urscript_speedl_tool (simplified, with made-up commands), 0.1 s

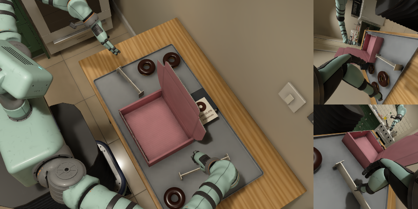R 176 1105 255, 8 100 -1, -55 5 84, 26, tips 13 20 104, 18 58 105, 3 59 105. L -171 1018 735, 48 87 13, -44 12 89, 81, tips 13 10 103, 18 -89 104, 3 -89 105. Base. Camera 1192, 1 91 41, 100 -1 0

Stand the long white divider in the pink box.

right: speedl(in_tool([-0.020, -0.012, 0.016, -0.20, 0.23, 0.35]), a=5)
right: rq_move(172)
right: set_thumb([0.000, 0.000, 0.000])
right: set_index([0.000, 0.000, 0.000])
right: set_middle([0.000, 0.000, 0.000])
left: speedl(in_tool([0.000, 0.000, 0.000, 0.00, 0.00, 0.00]), a=5)
left: rq_move(0)
left: set_thumb([0.000, 0.000, 0.000])
left: set_index([0.000, 0.000, 0.000])
left: set_middle([0.000, 0.000, 0.000])
set_base([0.000, 0.000, 0.00])
